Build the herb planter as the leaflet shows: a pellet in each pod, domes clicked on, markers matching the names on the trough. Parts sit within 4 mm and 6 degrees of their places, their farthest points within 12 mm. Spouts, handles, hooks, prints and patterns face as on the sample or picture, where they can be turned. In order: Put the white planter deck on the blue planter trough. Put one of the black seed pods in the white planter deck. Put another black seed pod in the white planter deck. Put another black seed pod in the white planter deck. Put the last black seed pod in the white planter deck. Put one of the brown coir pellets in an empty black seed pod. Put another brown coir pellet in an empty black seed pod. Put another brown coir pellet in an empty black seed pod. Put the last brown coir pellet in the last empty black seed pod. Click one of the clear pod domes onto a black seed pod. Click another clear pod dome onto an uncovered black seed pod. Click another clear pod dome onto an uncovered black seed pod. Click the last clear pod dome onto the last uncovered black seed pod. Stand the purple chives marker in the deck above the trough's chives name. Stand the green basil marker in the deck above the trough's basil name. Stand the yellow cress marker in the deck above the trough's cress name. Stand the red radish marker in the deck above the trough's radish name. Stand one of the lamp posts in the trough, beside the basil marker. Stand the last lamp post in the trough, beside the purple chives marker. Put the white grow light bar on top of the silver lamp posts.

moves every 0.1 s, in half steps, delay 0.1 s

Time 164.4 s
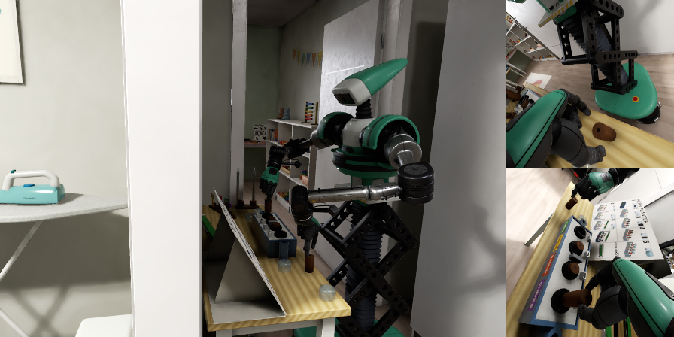C510 R518598619475597502491500400014t515526624i516565626m507545563r490543556l478541551e557556722 L552617527501600500457500410037t515489624i515418625m507456574r490460566l478461560e616550492

L500500500
hold
R500502500 L500502500t500497500i500503500
R502510502 L498512500500500498500t500495500i500505500
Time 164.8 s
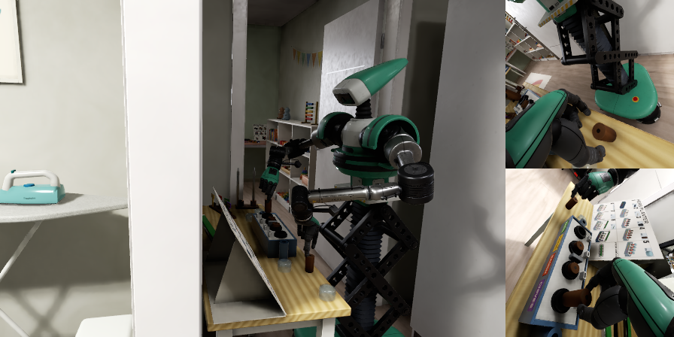C510 R518598619475597502491500400014t517526624i516565626m507545563r490543556l478542551e557556722 L552617527501600500457500410037t515489624i515418625m507456574r490460566l478461560e616550492

R502524502500498502500 L498522500i500505500
R500550502 L498524500t500496500i500505500
R500568502500500500500 L500518498t500496500i500505500
R500558500 L500510500i500505500
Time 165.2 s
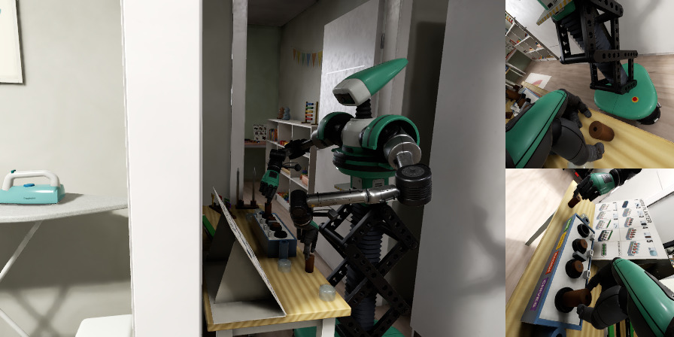C510 R518606620474597502492500400014t517526624i516565626m507545563r490543556l478542551e559559722 L551621527502600500457501410029t515484624i515424625m507456574r490460566l478461560e615552493

R500534500 Lt500496500i500505500
R500512498 Lt500496500i500505500
R500504500 Lt500496500i500504500
Lt500496500i500504500
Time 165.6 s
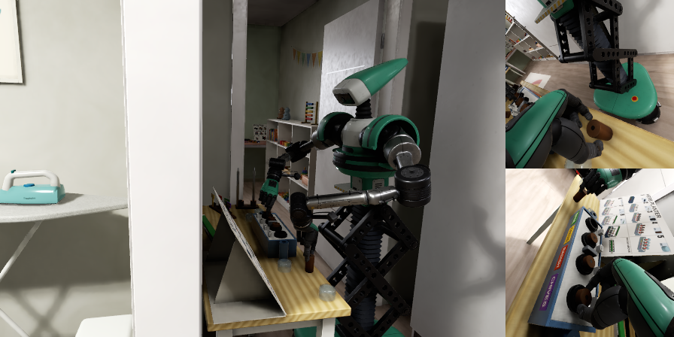C510 R518612619474597501492499400014t517526624i516565625m507545563r490543556l478542551e559560721 L551622527501600500457501410021t515479624i515430625m507456574r490460566l478461560e615553493

Lt500496500i500505500
Lt500496500
Lt500496500i500505500
Li500503499
Lt500491498i501509497m500500498r500500498l501500498
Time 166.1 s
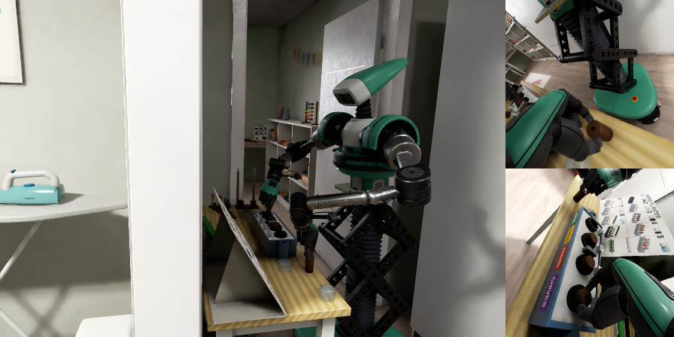C510 R518612619474597501492499400014t517526624i516565625m507545563r490543556l478542551e560560722 L551622527501600500457501410016t515476625i515434626m507456574r490460566l478461560e615553493

Rt500513497i501487496 L500494500t501484496i502515495m500500497r500500497
R502502502t500505499i500495499 L497472504500498500500t501483495i502516495l501500497
R502500502t500499500i500501500 L493448513t502482495i503517495m500500497r500500497l501500497
R502498500t500499500i501501500 L483432533500496500500m500500497r500500497
